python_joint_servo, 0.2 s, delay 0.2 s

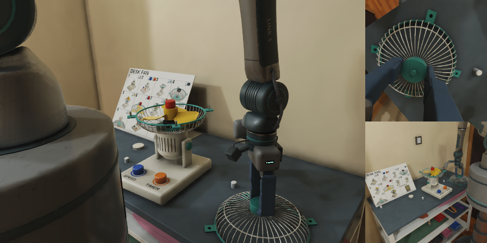R joints 11 58 113 -3 9 25, 483 -89 62, -1 -1 -100, 54 84 -1, 49. Torso joints 411. Base. Camera 12 -460 464, 54 77 -33, 81 -59 -4
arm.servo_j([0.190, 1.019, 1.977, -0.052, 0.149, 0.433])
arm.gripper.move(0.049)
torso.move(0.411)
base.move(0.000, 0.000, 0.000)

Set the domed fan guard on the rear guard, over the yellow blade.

arm.servo_j([0.185, 0.963, 2.005, -0.085, 0.178, 0.470])
arm.gripper.move(0.040)
